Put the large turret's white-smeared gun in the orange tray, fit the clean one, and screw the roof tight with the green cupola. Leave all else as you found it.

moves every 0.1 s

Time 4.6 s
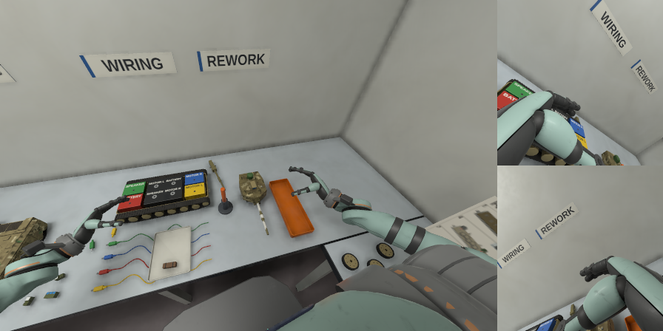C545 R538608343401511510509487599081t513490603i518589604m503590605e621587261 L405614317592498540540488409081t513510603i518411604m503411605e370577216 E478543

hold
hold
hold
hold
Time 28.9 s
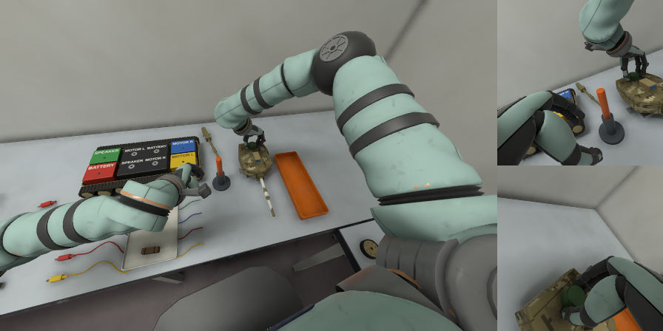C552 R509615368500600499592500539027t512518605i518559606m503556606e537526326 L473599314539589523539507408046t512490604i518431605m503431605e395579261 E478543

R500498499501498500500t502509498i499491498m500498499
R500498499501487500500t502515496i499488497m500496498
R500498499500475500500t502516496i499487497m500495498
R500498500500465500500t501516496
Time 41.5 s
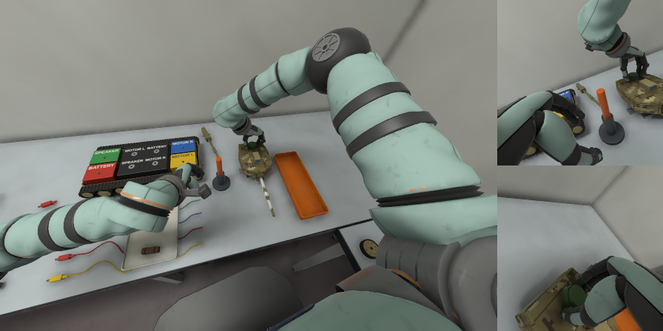C552 R509615368500600500594500534028t512518605i518560605m503556605e535525326 L473599314539589524539508408046t512490604i518431605m503431605e395579261 E478543

Rt502513497i500493499m500499499
Rt501510498i500495499m500500499
Rt501510498i500494499m500498499
Rt501512497i499493498m500497498
R501498500500496500500m500497499
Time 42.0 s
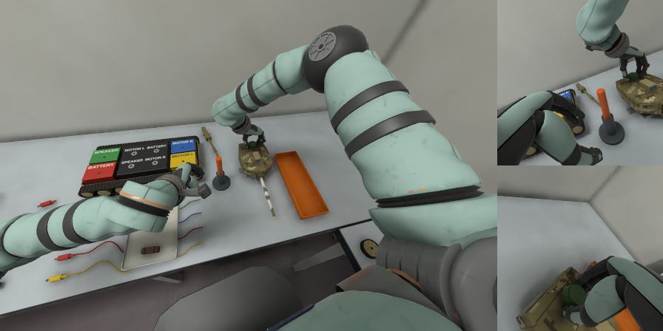C552 R509615368500600500595500532026t512520605i518559605m503557605e534525325 L473599314539589524539508408046t512490604i518431605m503431605e395579261 E478543

R501498500500490500500
R501498500500480500500i500492498
R500498500501470500500t502514497i500491498m501497499
R501498500500459500500t502516496m501496499
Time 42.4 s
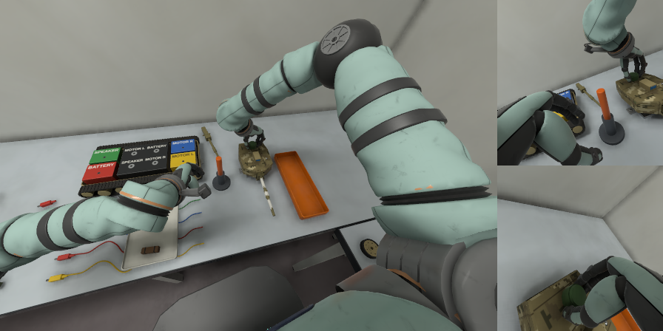C552 R509615368500600500585500552025t511520604i517559605m503557605e539522326 L473599314540589524539508408046t512490604i518431605m503431605e395579261 E478543

R501498500500450500500i500490498e544499504
R500498500500446501500
R499498500500446501500e548503500
R499498500500445501500
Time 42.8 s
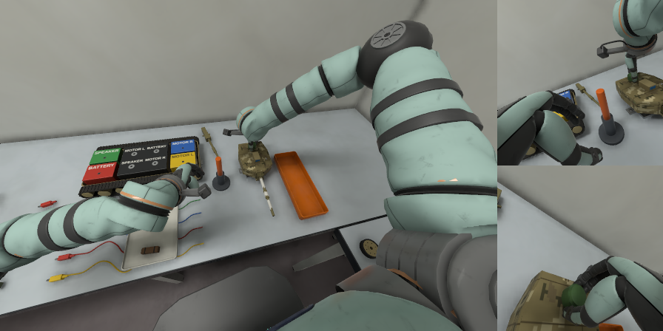C552 R509615369500600500517500599025t511520604i518558605m503556605e558522327 L473599314539589524539508408046t512490604i518431605m503431605e395580261 E478543

R498498499500445501500e543504494
R499498499500445501500
R498499498500447500500e510493495
R498498498500461500500
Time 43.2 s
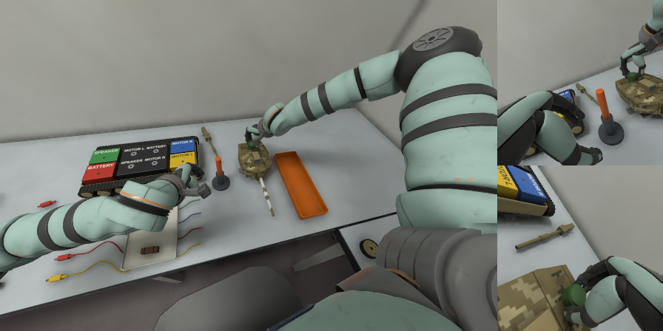C552 R509615368501600500439500579025t511520604i518558605m503557605e571521324 L473599314539589524539508408046t512490604i518431605m503431605e395579261 E478543

R498498498500477501500
R497497499501485501500
R497497499501487501500e481493501
R498498498500487500500e489497501
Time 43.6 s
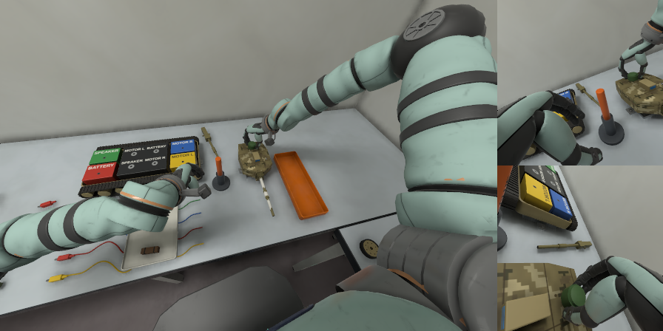C552 R509615369499600501418499558025t511519605i518558605m504556605e565517323 L473599314539589524539508408046t512490604i518431605m503431605e395579261 E478543

R499498497499487499500
R499498497499487499500t504517496i499492498
R499498497500486500500
R497498497500473501500e501514505
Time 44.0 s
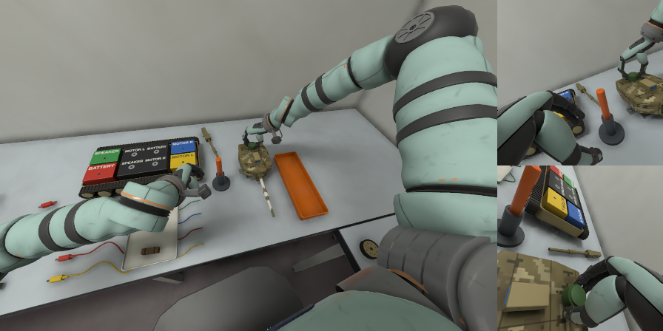C552 R509615369500600500408500539025t511520605i518559605m503557605e564517324 L473599314539589524539507408046t512490604i518431605m503431605e395580261 E478543

R497498497500456500500e503527510
R497498497500448500500e502539512 Le499498501
R499498497500447499500e490541513
R500498497500454499500
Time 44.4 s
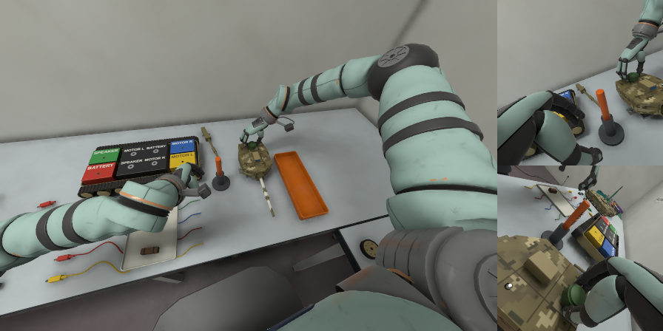C552 R508615368499600500403500477025t512520605i517558605m503556605e564530327 L473599314539589524538508408046t512490604i518431605m503431605e394579261 E478543

R499499497499463500500
R499497497499473500500
R499495497500483500500
R499495497500491500500
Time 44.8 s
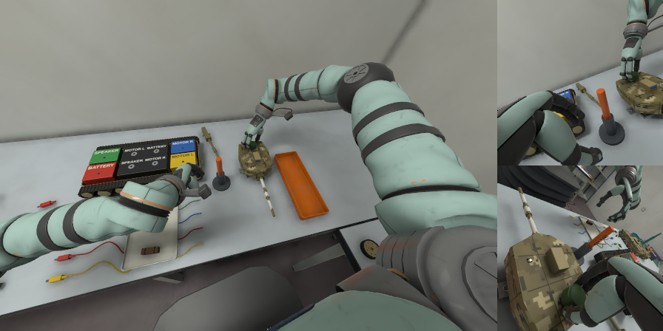C552 R509614368500600500428500431025t512520605i517559605m503557605e556537330 L473599314539589524539507408046t512490604i518431605m503431605e395579261 E478543

hold
hold
R500491497500502500500
R501483498500506500500
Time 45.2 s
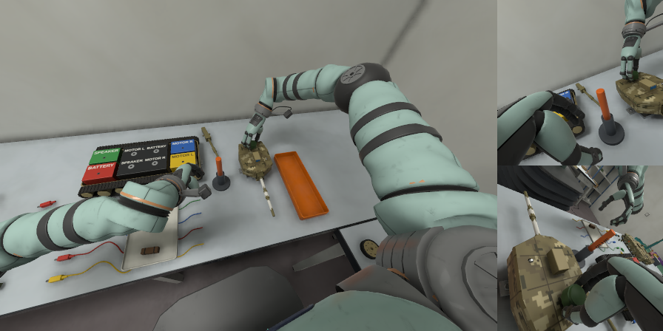C552 R509613368500600499429500429025t512520605i517559605m503557605e555536330 L473599314539589524539507408046t512490604i518431605m503431605e395579261 E478543

R505481502500514500500
R510482508500522500500t501516496i500490498e522492496
R516486514500528500500e526495496
R521491518500531500500
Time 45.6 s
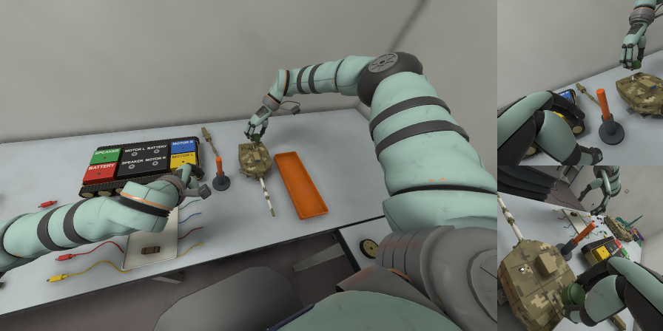C552 R512606371500600500414500449025t513521605i518559606m504557605e565531328 L473599314540589524539508408046t512490604i518431605m503431605e395579261 E478543

R522498520500531500500
R522504521501532500500t500515496i499489497
R523511521501532500500
R523519520500531500500
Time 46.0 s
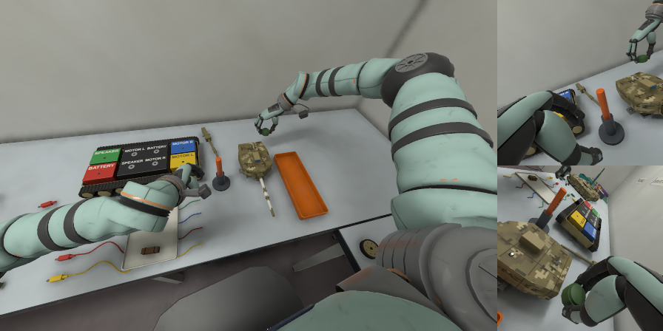C552 R523608382500600500400500501024t512521605i518559606m504557605e574531326 L473599314539589524539507408046t512490604i518431605m503431605e395579261 E478543

R520530517500529500500
R516537515501525500500
R510534509501517500500
R505526503501510499500
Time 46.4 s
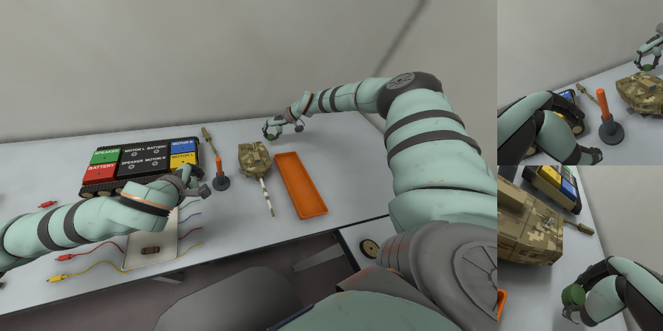C552 R530623389499600499407500537024t512521605i518559606m504557605e576539326 L473599314539589524539507408046t512490604i518431605m503431605e395579261 E478543

R502513500
R500503499501501500500
hold
hold
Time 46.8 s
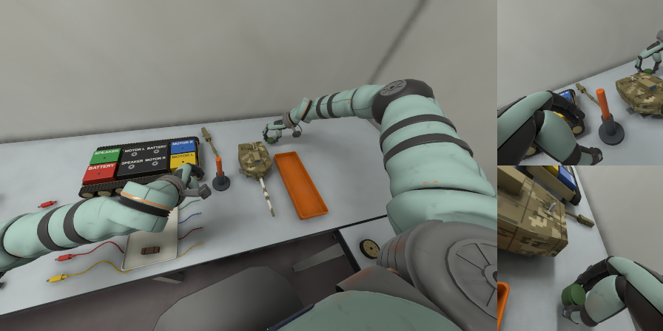C552 R531627390500600500409500541024t512521605i518559606m504557605e576541327 L473599314539589524539508408046t512490604i518431605m503431605e395579261 E478543

hold
hold
R499504498
R499511498
R500512498
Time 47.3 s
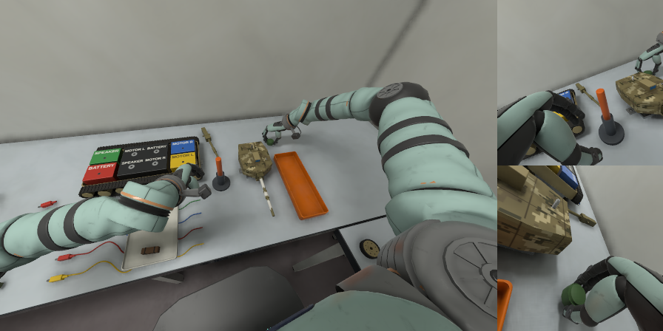C552 R531629390500600500409500541024t512521605i518559606m504557605e575544327 L473599314539589524539508408046t512490604i518431605m503431605e395579261 E478543

R500510498
R499505498
hold
R500500499
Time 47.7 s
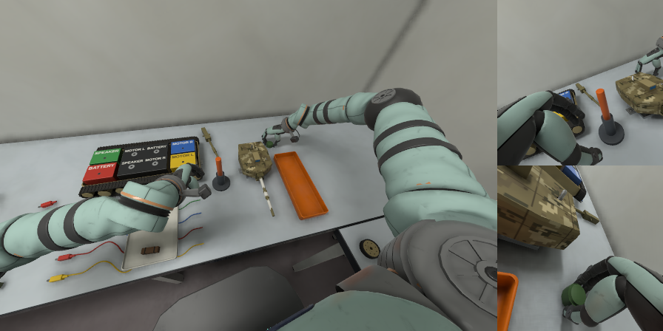C552 R531633390500600500409500541025t512521605i518559605m504557605e575546327 L473599314539589524539508408046t512490604i518431605m503431605e395579261 E478543

hold
hold
R500499499t501511497i500492498m500497499
Rt500504499i500497499m500499499
Rt500499500i500501500m500501500
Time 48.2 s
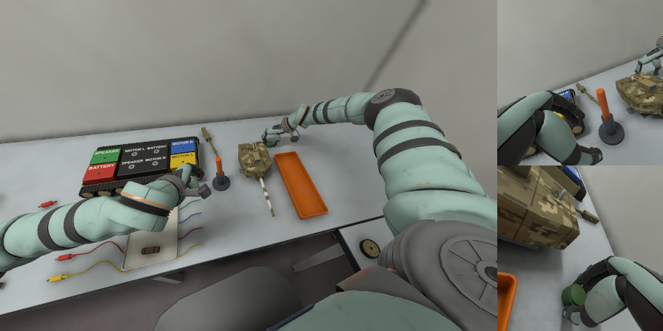C552 R531633390500600500409500541026t512520604i518560605m503557605e575546327 L473599315539589524539507408046t512490604i518431605m503431605e395579261 E478543

Rt500499500i500501500m500501500
Rt500498500i500502500m500502500
Rt500497500i500502500m500502500
Rt500493500i499506500m500506500
Rt501490500i499509500m500508500
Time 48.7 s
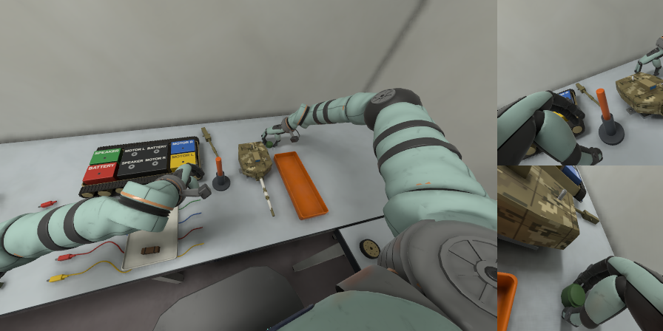C552 R531633390500600500409500541030t512519604i518562605m503560605e575546327 L473599314539589524539508408046t512490604i518431605m503431605e395579261 E478543

Rt501490500i499509500m500506500
R500498499t501492500
R500496499t501503500i500498500m500497500 L500497499
R500488499t500507500i500489500m500495500 L503490502
